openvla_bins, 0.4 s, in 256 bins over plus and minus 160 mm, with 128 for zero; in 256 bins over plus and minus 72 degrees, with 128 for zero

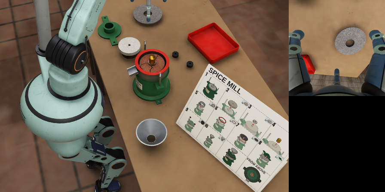R 20 -434 1714, 0 57 82, 1 -82 57, 142, tips 0 -91 141, 79 45 141, -79 46 141. Base. Camera 1275, 0 -58 -82

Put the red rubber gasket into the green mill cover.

131 160 59 128 130 131 255 128 128 128 128 128 128 128 128 128 128 128 128
